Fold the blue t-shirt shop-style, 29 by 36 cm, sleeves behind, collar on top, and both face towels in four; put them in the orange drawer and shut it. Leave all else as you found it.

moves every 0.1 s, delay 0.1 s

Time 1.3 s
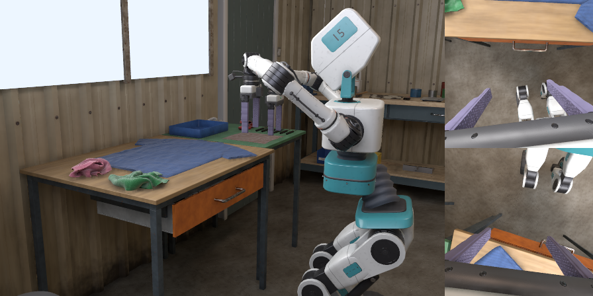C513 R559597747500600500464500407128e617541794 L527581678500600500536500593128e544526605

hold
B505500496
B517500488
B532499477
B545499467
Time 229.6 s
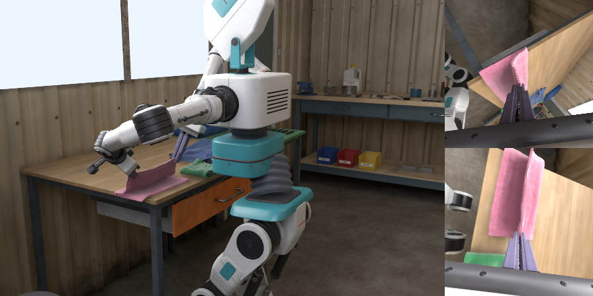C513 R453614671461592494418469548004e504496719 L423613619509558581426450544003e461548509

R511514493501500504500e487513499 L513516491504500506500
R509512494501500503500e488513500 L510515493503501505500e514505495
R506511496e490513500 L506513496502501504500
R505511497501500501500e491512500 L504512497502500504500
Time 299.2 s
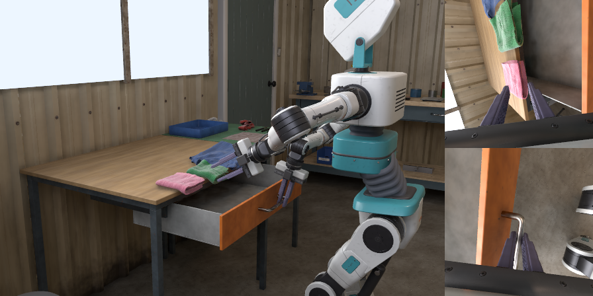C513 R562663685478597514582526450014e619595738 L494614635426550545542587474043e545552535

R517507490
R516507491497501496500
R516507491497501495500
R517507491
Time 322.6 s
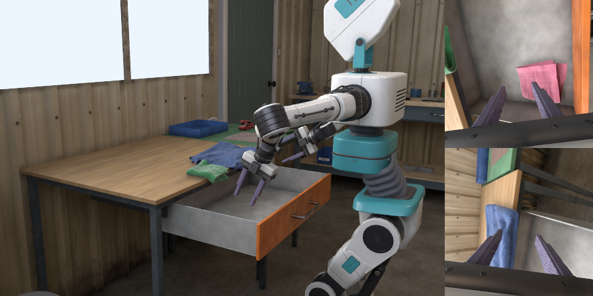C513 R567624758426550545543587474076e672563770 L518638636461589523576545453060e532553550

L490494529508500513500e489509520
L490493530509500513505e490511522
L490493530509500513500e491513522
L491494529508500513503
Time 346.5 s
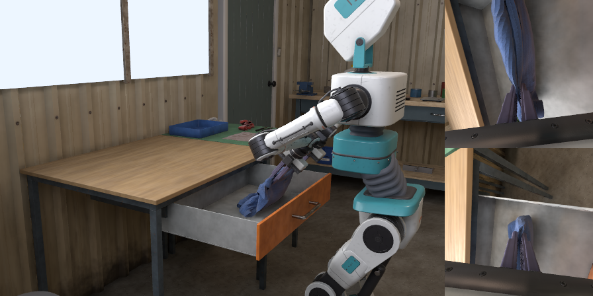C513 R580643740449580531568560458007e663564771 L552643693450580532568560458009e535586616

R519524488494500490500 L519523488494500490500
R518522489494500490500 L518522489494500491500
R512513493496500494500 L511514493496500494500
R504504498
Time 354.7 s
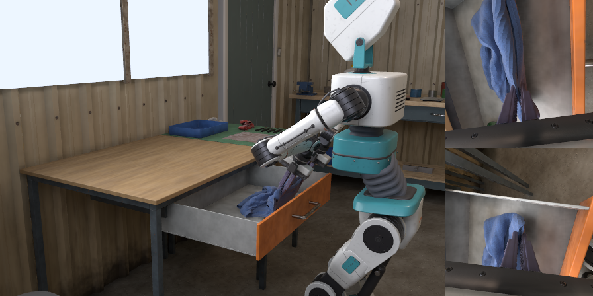C513 R588652735460588525575547454007e662565770 L559652689460588525575547453008e537590615

R508509495496500493500 L508508495496500494500
R509510494496500492500 L509509494496500492500
R509510494496500493500 L510510494496500492500
R510510494495500493500 L510510494495500493500
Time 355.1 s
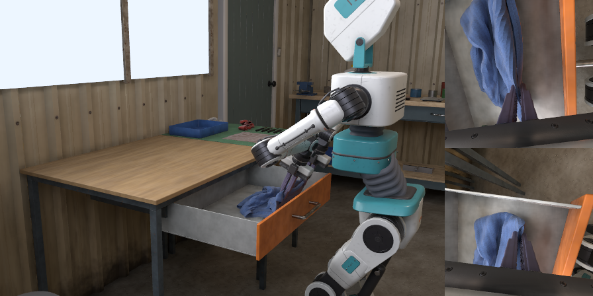C513 R591656733469593519579537451007e660565770 L563656686469593520579537451008e537590614

R510510494495500492500 L510510494495500493500
R508510496496500492500 L509510495495500492500
R507510496496500493500 L507510496496500492500
R506510496495500493500 L506510496496500493500
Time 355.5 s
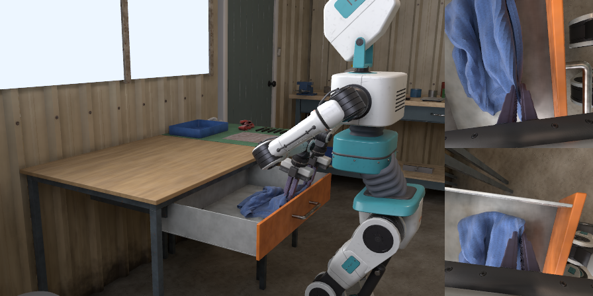C513 R595661731480597513583524449007e658566770 L566660684480597513583524449008e538592613

R506510496495500493500 L506510496495500493500
R506510497496500493500 L506511496495500492500
R506511497496500493500 L506511496496500492500
R505511497496500494500 L504511497497500494500
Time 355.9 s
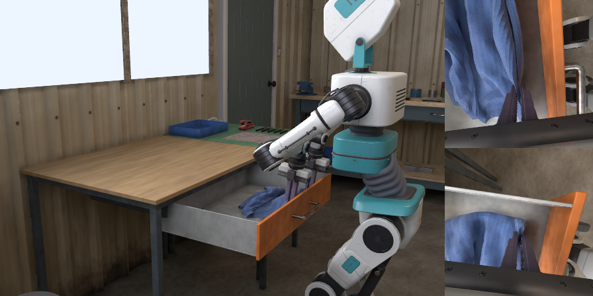C513 R598665729490599506585512448007e656566770 L569665682491599506584511448008e539593613

R503511498497500495500 L502511499498500496500
R501507499 L502507499
L501502499499500499500
hold
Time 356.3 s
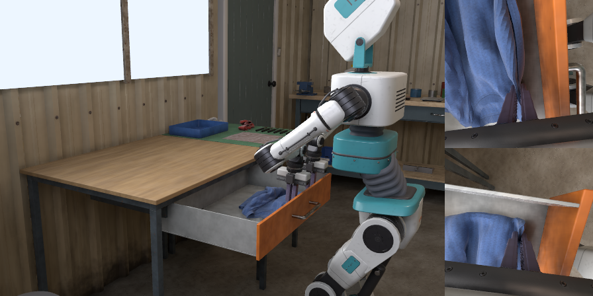C513 R598668729494600504585507448007e654567769 L570668682494600504585507448008e540594612

hold
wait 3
R502500499499500499505
R503500499499500498510
R503500498499500498500e496496501
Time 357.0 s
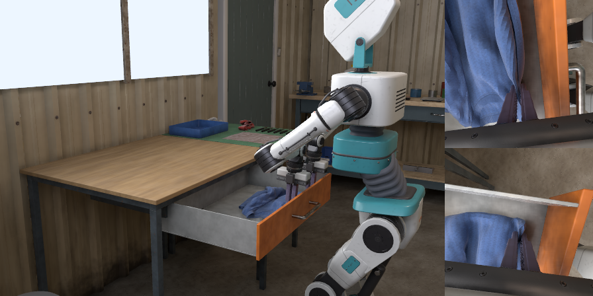C513 R599668728495600503585506448007e654567770 L570668682494600504585507448008e540594613

R503499498498500498519e497496501
R503498499498500498500
R503498499499500498500
R502496499499500498500
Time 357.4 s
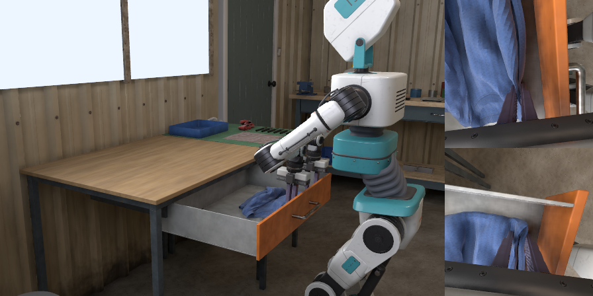C513 R600668728498600501585502448026e653566770 L570668682494600504585507448008e540594613

R501493499
R501491499
R500488499
R497477502501500501500
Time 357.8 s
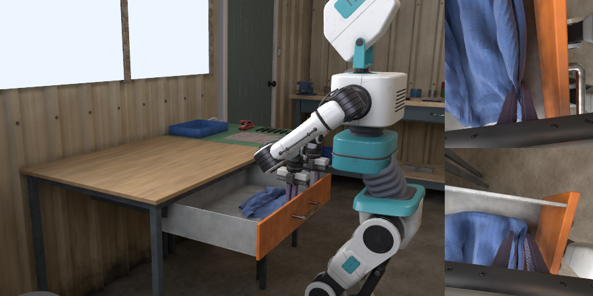C513 R601664727499600500585501448026e654564770 L570668682494600504585507448008e540594613

R492467505503500504494
R480474510504500507495
R467486515505500508490
R462493517505500508500
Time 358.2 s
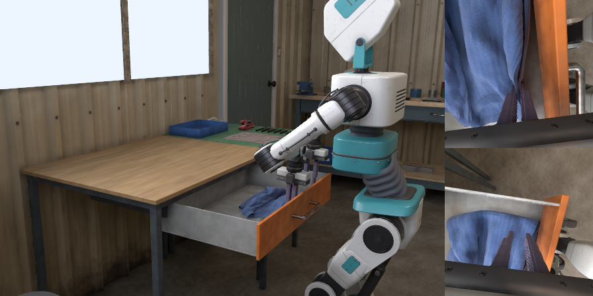C513 R595653730492600505585510448026e654561771 L570668682494600504585507448008e540594613

R461493518505500508486e486497499
R462493517505500508500e486497499
R463494517505500509494e487499498 L500501500
R467500515504500508500
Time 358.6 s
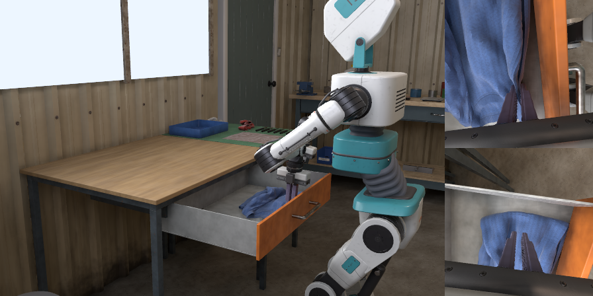C513 R577650738480597512583524449010e648560771 L570668682494600504585507448008e540594613

R471506514504500506500
R472509513504500505500
R472509512503500506500
R473509512503500506500
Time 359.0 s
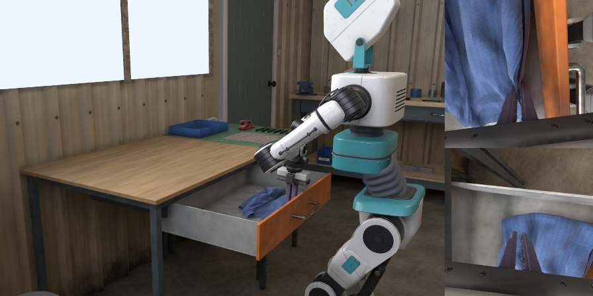C513 R564653744471594518580534451010e643563769 L570668682494600504585507448008e540594613

R475509512503500505503
R484505507502500503500
hold
R500500500500500501496
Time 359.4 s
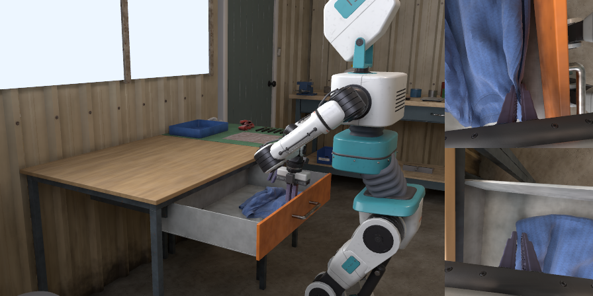C513 R555656748466592521578540452013e639565768 L570668682494600504585507448008e540594613

hold
hold
hold
hold
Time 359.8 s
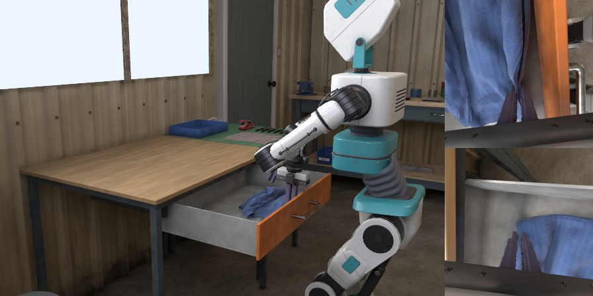C513 R556656748465591521578541452009e640565768 L570668682494600504585507448008e540594613

hold
R500507502
R499515504501500500500
R498518503
R498518503
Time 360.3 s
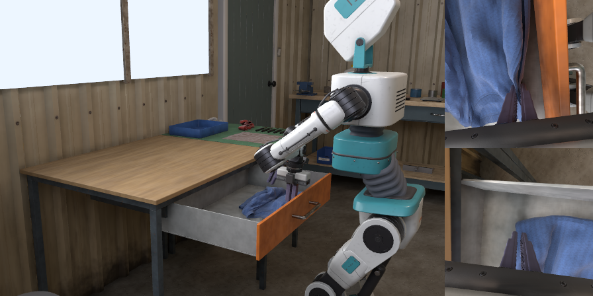C513 R555660749465591521578541452009e639568767 L570668682494600504585507448008e540594613

R499518503
R499516503
R499509502
R500503501500500500497
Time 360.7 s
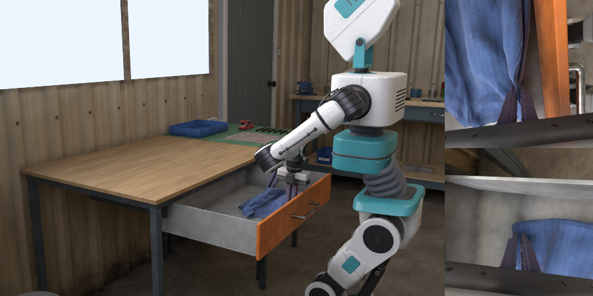C513 R555667750465591521578541452009e638571765 L570668682494600504585507448008e540594613

hold
hold
hold
hold
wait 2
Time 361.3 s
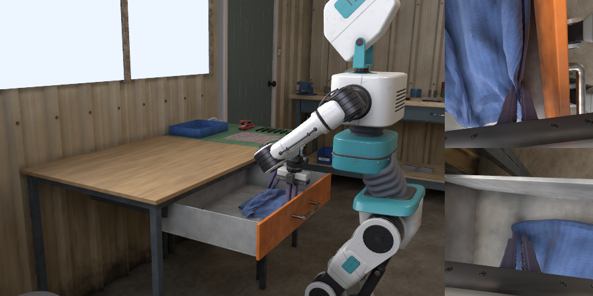C513 R555667750465591521578541452003e638571765 L570668682494600504585507448008e540594613

R500500500500500500506
hold
hold
hold
R500501500
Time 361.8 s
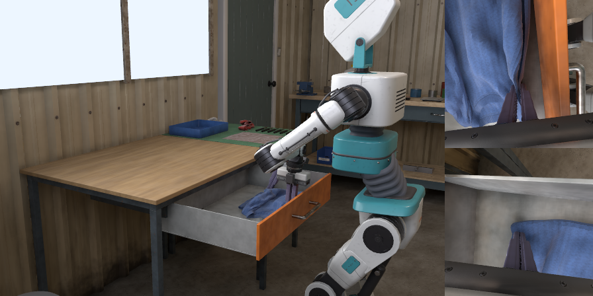C513 R555667750465591521578541452008e638571765 L570668682494600504585507448008e540594613

R500502500
R500503499
hold
R499502500
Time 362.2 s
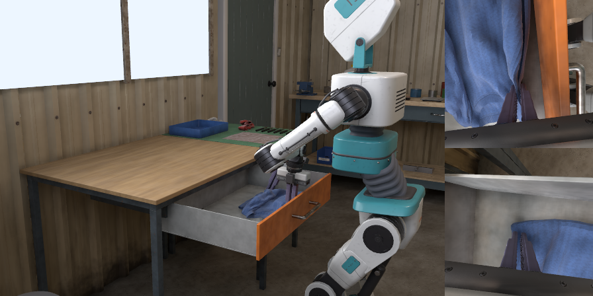C513 R555668750465591522578541452008e638571765 L570668682494600504585507448008e540594613

R499503500
R500503500
R500502500
R500503500
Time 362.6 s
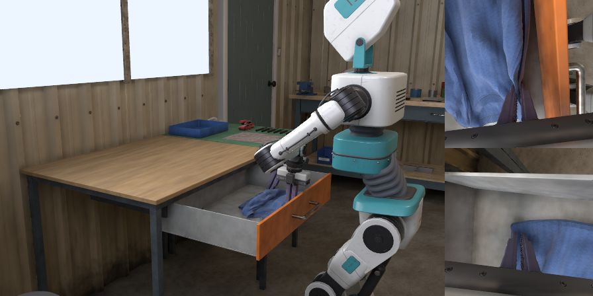C513 R555669750465591521578541452008e638572765 L570668682494600504585507448008e540594613

R500503500
R500503500
R500503500
R500503503
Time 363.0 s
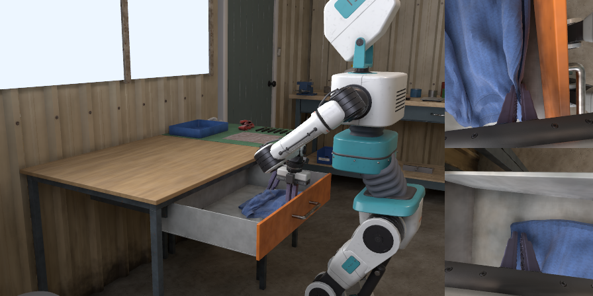C513 R555670750465591522578541452008e637572765 L570668682494600504585507448008e540594613

R499502507
R499502509
R499503510
R499502511
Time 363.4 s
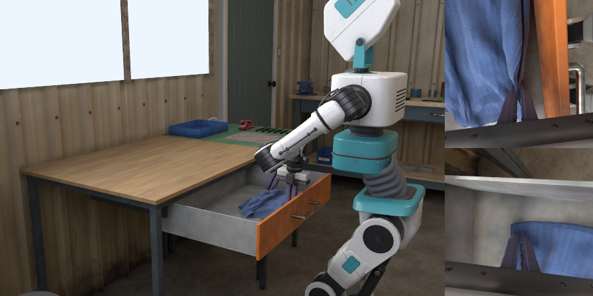C513 R554670753465591521578541452008e638572765 L570668682494600504585507448008e540594613

R499502511
R499503511
R499503511
R499503512
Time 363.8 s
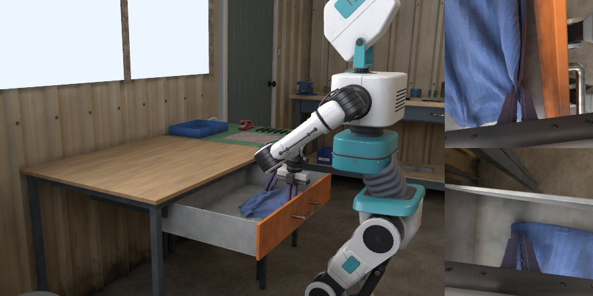C513 R553670756465591521578541452008e638571765 L570668682494600504585507448008e540594613

R499503512
R499502512
R499502512
R499503512
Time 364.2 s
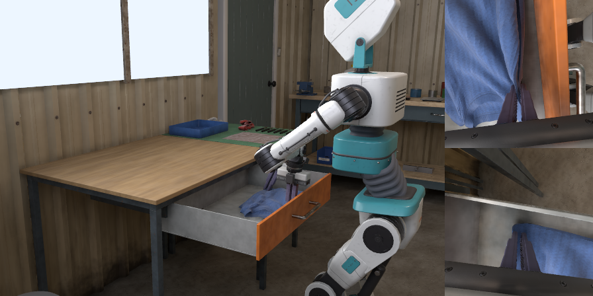C513 R552670760465591521578541452008e638571765 L570668682494600504585507448009e540594613

R499503511
R500502509
hold
hold
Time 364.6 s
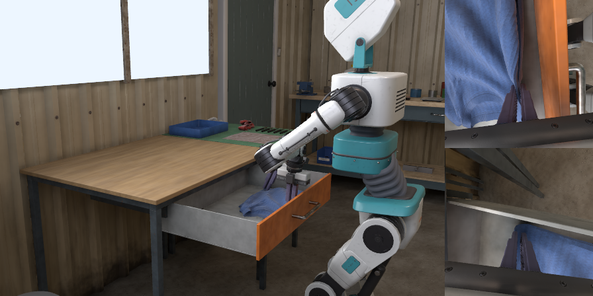C513 R552670763465591521578541452008e638570766 L570668682494600504585507448009e540594613

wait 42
R501500503 L501500499499500499510
R502498503 L503500498498500499509
R502496502 L503500498498500498500
R501494501 L504500498498500497518
